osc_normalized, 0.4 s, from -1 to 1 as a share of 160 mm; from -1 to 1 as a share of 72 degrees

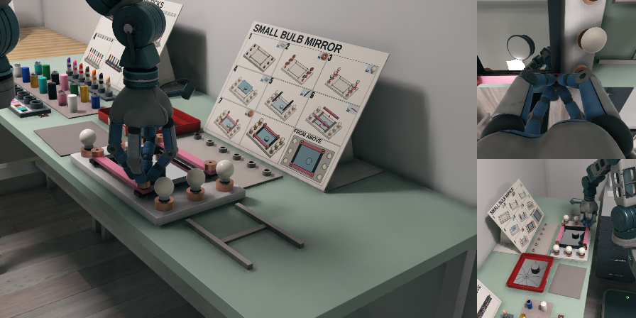R 406 -193 72, 0 0 -100, -71 -71 0, 14, tips 0 -17 158, 17 0 157, 0 17 157, -17 0 158. Camera -69 -1047 501, 58 72 -38, 79 -62 4

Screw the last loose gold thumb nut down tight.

[0.001, -0.003, 0.001, 0.002, 0.001, 0.696, 0.82, 0.000, 0.000, 0.000, 0.000, 0.000, 0.000, 0.000, 0.000, 0.000, 0.000, 0.000, 0.000]
